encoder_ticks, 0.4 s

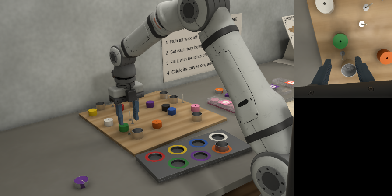R joints -8 29 91 0 59 8, 622 77 71, 0 0 -100, -1 -100 0, 48. Torso joints 351. Base. Camera -315 558 529, 81 -48 -35, -53 -84 -6
1960,2383,3086,2047,2722,2143,48,351,0,0,2048

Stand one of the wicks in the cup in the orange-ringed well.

1960,2388,3091,2047,2712,2137,13,351,0,0,2048
